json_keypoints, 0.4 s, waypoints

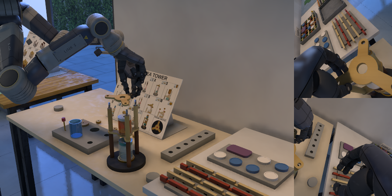R 463 -402 396, 0 0 -100, 99 17 0, 25, tips 15 27 124, 24 67 126, 7 67 126, -10 40 66, -21 39 60. L 508 -235 296, 0 1 -100, -42 91 1, 18, tips 15 -31 124, 23 -64 125, 6 -64 125, -10 -43 56, -22 -42 51. Base. Camera 130 -1524 772, 31 89 -35, 94 -33 -2
{"right": {"points": [463.1, -402.3, 516.1, 440.3, -406.1, 396.2, 485.1, -398.5, 396.0], "thumb": [15.0, 26.6, 124.5], "index": [23.8, 66.9, 125.6], "middle": [6.5, 67.1, 125.6], "ring": [-9.8, 40.2, 66.3], "little": [-21.1, 38.8, 59.7]}, "left": {"points": [508.1, -236.1, 416.0, 499.6, -217.9, 296.2, 515.5, -252.6, 295.9], "thumb": [15.2, -31.0, 124.0], "index": [23.1, -64.0, 125.5], "middle": [5.9, -64.2, 124.7], "ring": [-10.1, -43.2, 55.8], "little": [-21.8, -41.6, 50.8]}, "base": [0.0, 0.0, 0.000]}

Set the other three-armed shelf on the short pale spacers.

{"right": {"points": [463.0, -401.2, 516.6, 440.2, -405.1, 396.7, 484.9, -397.4, 396.6], "thumb": [14.9, 26.7, 124.5], "index": [23.8, 66.9, 125.7], "middle": [6.6, 67.4, 125.1], "ring": [-9.9, 40.3, 65.8], "little": [-20.9, 38.7, 59.8]}, "left": {"points": [508.9, -235.4, 402.1, 503.7, -224.7, 282.2, 513.4, -246.2, 282.1], "thumb": [18.2, -58.7, 113.0], "index": [21.3, -49.0, 120.5], "middle": [5.4, -51.9, 119.4], "ring": [-10.2, -43.5, 55.6], "little": [-21.4, -41.6, 50.8]}, "base": [-0.1, 0.0, 0.000]}
